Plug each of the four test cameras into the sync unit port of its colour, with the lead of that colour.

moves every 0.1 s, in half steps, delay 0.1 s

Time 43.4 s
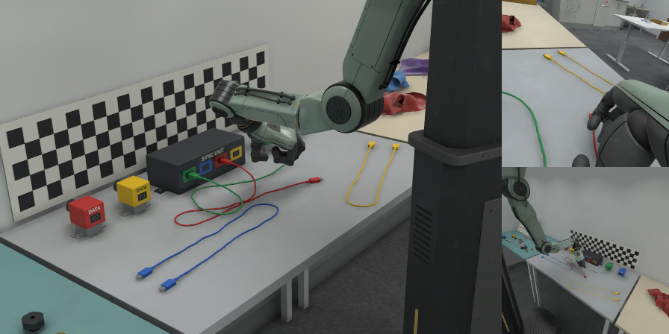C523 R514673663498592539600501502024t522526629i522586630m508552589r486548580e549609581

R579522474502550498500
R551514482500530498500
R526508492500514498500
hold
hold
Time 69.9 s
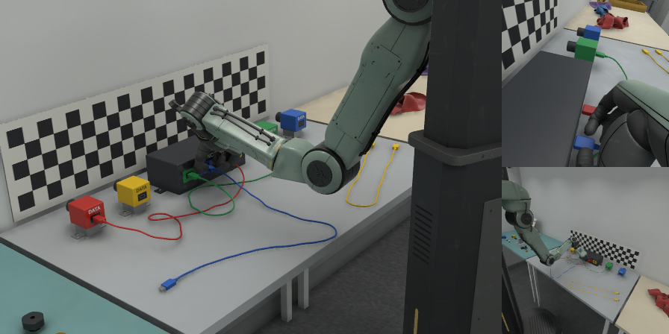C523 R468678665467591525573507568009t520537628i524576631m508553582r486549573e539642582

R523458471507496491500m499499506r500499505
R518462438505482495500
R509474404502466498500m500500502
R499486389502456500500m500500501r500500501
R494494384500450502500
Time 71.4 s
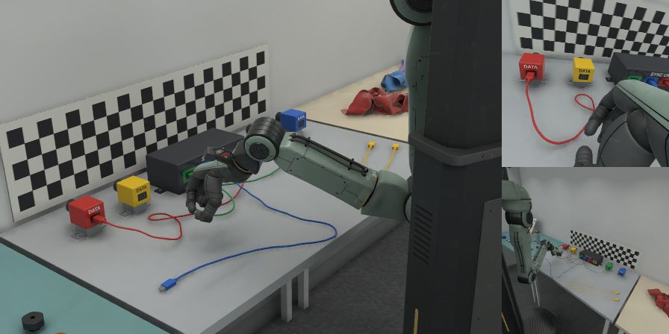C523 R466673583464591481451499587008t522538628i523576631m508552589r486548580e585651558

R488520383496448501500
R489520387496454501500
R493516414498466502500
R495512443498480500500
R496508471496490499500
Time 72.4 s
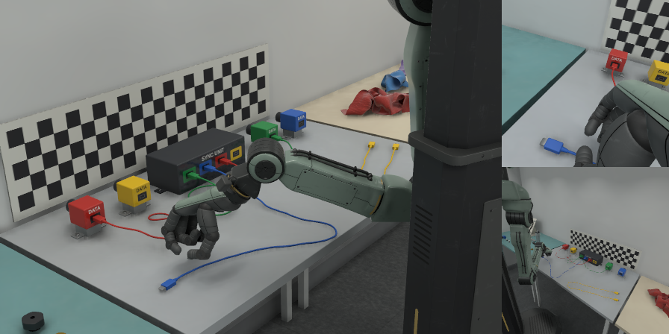C523 R464678552475590466420500559008t522537628i523576631m508552589r486548580e588651560

R480524475500498500500
R478528472i500501500
R480534475
R483536479
R488528486
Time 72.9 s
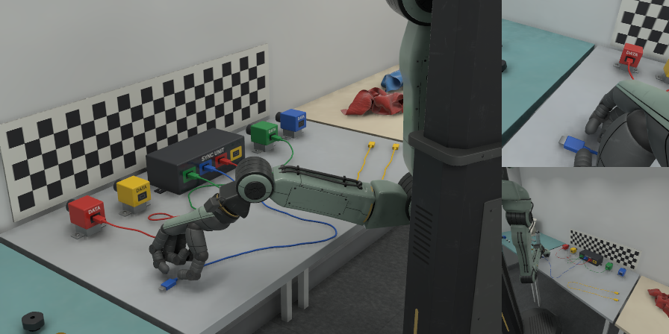C523 R458686545475591466419500559013t522534628i523579631m508552589r486548580e584651560

R495518493500498500500
R498508498
R500504500500500500500
Rt500500501
hold
Rt500501501i500498500
R502504500t500504500i500495500
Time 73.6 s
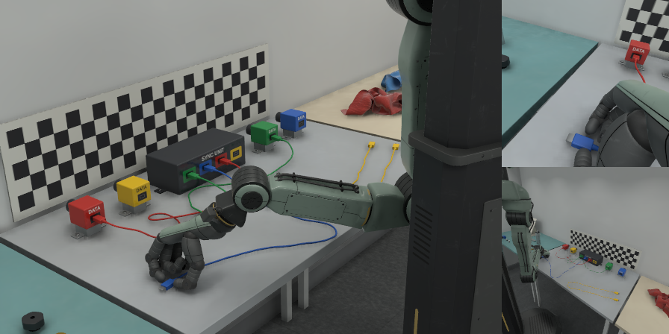C523 R457689544475590465419500558013t522534628i523578630m508552589r486548580e582652560

hold
R502504502t500504500i501495500
Ri501495500
Ri501495500
Rt500499500i500498499
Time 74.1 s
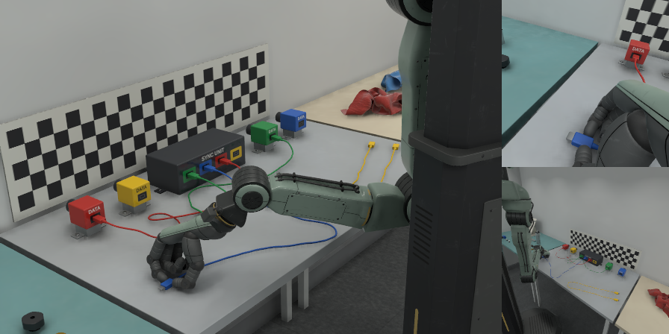C523 R457689544475590465419500558005t523538628i524572631m508552589r486548580e583652560

Rt500505497i501494496m500500497r500500497
R502500500t501511495i502490494m500500496r500500496
R505478507500502500500t501513495i502488494m500500496
R509456518502508500500t500509497i501490496m500500496r500500497
R526458551502524498500t500505499i501494498m500500496r500500497
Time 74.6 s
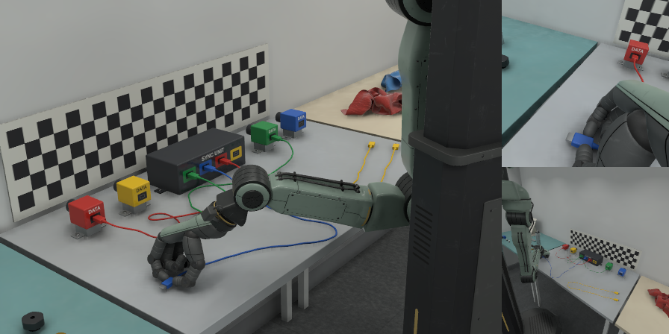C523 R458688544475591466419500559003t523539627i525570630m508553586r487548576e583652560

R544472584503538496500i501493497m500500496r500500497
R554480597505548495500t501507497i502492496m500500496r500501497
R555486602505556495500t501509496i502490495m500500496r500501497
R553488601503562494500t501510496i502489494m500500497r500501497
R553490601503566494500t502512495i502488493m500501497r500501497
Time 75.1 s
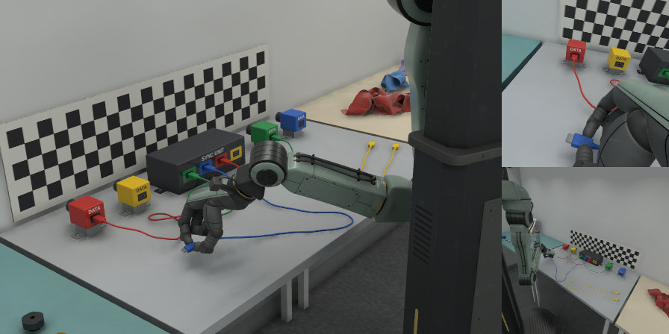C523 R469680566467592479446500584003t522539628i525570631m508553579r486549571e590651560

R553490601503568494500t502513494i502487492
R553490603503568494500r500501498
R551490601503568492500r500502499
R551492601501566492500
R551492601501564494500
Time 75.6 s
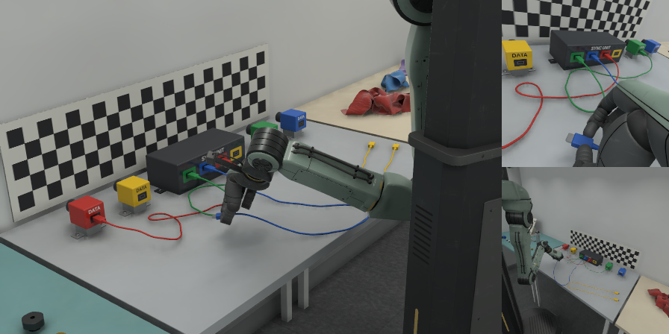C523 R483677595465594501506501600004t523539628i524570631m508554576r486551567e587651559

R553492603501560496500
R553494603501554496500
R551494603501548496500
R551496603501532496500
R552496605500516498500
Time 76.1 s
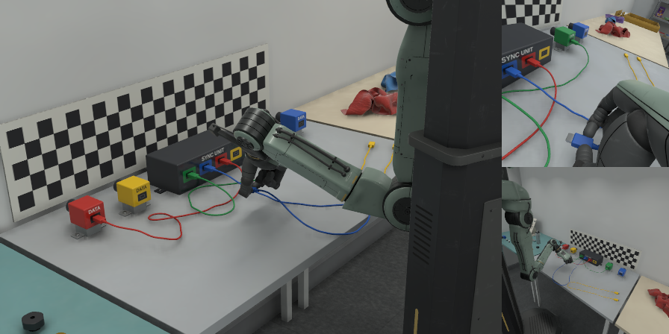C523 R498675624473595517556501583004t523539628i524570631m508554576r486552567e575652560

R554496606502508498500
R553496603
R552498605
R552498605504500501500
R552500605
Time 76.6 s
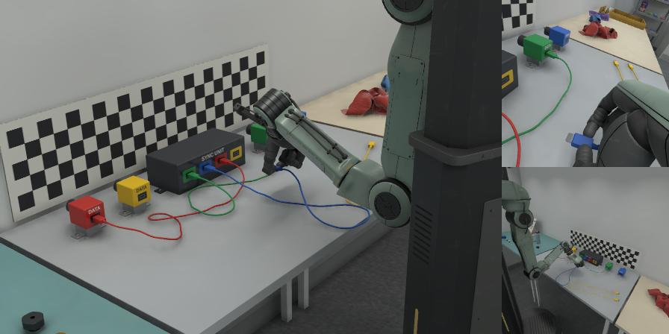C523 R513674653475595518562501578004t523539628i524570631m508554576r486552567e571652564

R552500605504500501500
R552502605506500503500
R554502606
R554502606504502503500
R552502605506502503500
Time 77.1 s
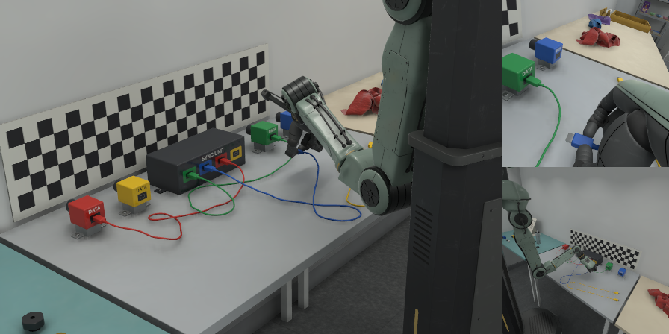C523 R527674682473594520562501578004t523539628i524570631m508554576r486552567e567650574

R552504605506500503500
R550504607506500503500
R550506609506500503500
R546506604506500503500
R540506595506502503500
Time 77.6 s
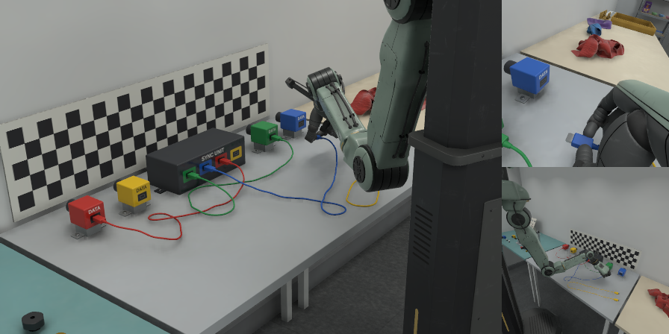C523 R541676712470593523562501578004t523539628i524570631m508554576r486552567e566646593

R532506582506502503500
R520508564506500503500
R510508550
R505506533
R499504520
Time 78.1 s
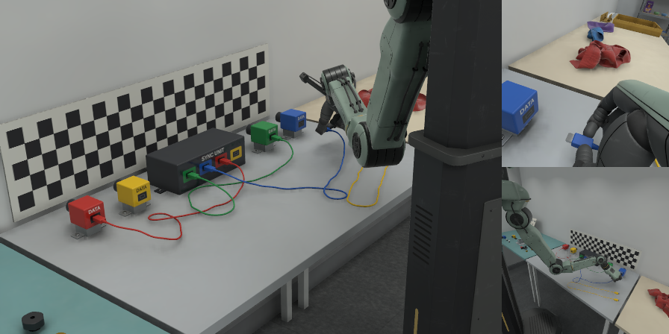C523 R548678732467591525562501578004t523539628i524570631m508554576r486552567e567639608

R498504512502500500500t502511495i503488493
R499502508t501507498i501492496m500501499r500500499
Rt501505499i501494497
hold
Rt501505498
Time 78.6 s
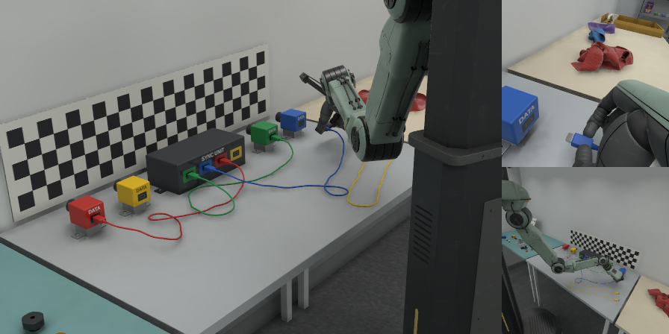C523 R548679736467591526562500578005t523539628i524570631m508554575r486552567e567638610

Rr500500501
R498500502
R484500512
R470500522500500498500
R463502529499498496500
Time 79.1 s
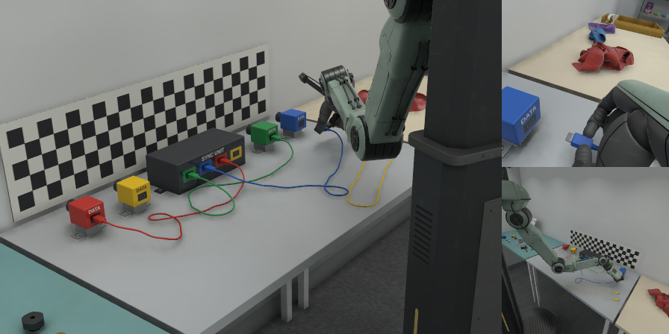C523 R547679737467591526562500578005t523539628i524570631m508555575r486552567e566637611

R463500531
R467498527t500506497
R475500520t500508497i501492496m500499501
R484500512t500505498i501494497
R491498507
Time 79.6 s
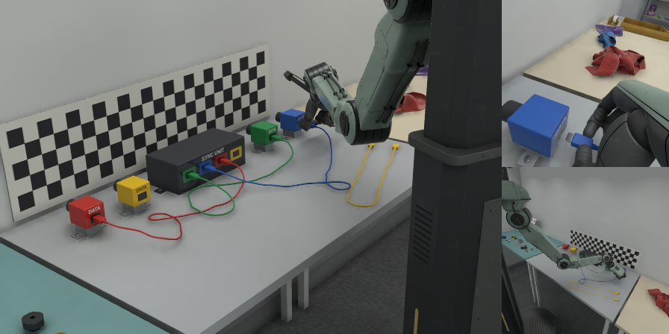C523 R538679744468591525561499579004t523539628i524570631m508554575r486552567e561631620

R493498505
R493500505
R495500503
R495498503
Rt501507498i501493496
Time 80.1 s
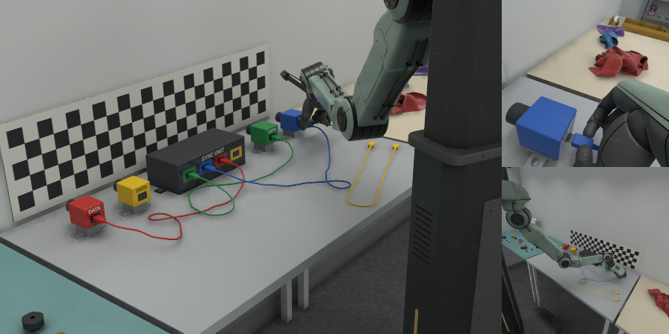C523 R536679746468591525562499579004t522539628i524570631m508554576r486552567e560629621

Rt502508497i502491495
Rt502510496i502490494
Rt502511496i502489494
Rt502513495i502487493
Ri503487492
Rt503514494i503486492
R496500501500504500500t504522489i505479486
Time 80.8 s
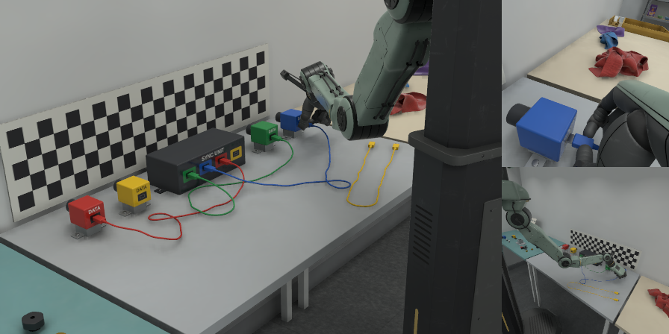C523 R536679746468591526562499579004t522539628i524570631m508554576r486552567e560629622

R496500501500508500500t504525486i505476483
R494498501500510500500t504526486i505475483
R496500501500510500500
R494500501500510500500
R494500501500508500500t505526485
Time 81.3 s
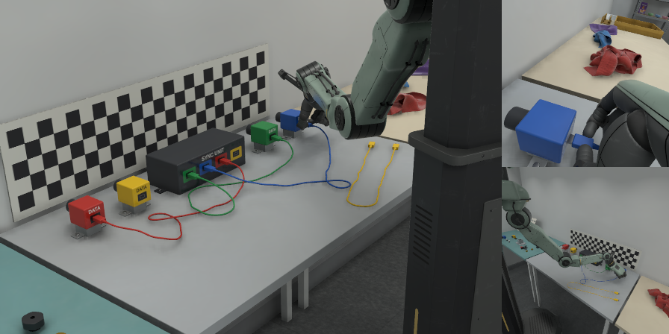C523 R536679746470591527566499575003t522540628i524570631m508554576r486552567e558629622

R491500503500506498500
R489500504
R489500506500502500500i506474481
R489500508500504500500
R486500510
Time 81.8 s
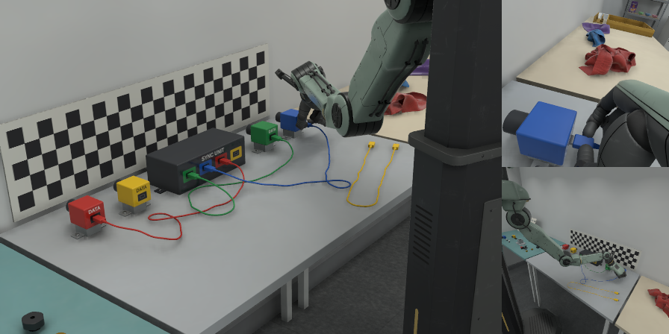C523 R535679746472591529571499571003t521540628i524571631m508554576r486552567e557627623

R482500509500502500500
R482500509
R484498510500502500500
R487496508
hold
